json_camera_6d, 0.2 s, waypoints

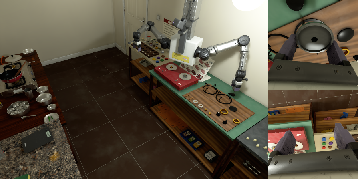R 31 -502 2247, 1 78 63, -58 -51 63, 94. L 1066 -18 1944, 1 78 62, -1 62 -78, 75. Base. Camera 2165, -1 -78 -63
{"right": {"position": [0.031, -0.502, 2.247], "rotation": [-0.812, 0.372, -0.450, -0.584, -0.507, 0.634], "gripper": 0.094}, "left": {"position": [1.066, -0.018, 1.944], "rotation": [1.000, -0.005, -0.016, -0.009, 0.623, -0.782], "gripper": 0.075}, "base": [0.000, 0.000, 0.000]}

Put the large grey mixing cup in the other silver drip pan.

{"right": {"position": [0.031, -0.502, 2.247], "rotation": [-0.812, 0.372, -0.450, -0.584, -0.507, 0.635], "gripper": 0.094}, "left": {"position": [1.043, -0.050, 1.963], "rotation": [0.996, 0.045, -0.076, -0.088, 0.628, -0.773], "gripper": 0.069}, "base": [0.000, 0.000, 0.000]}
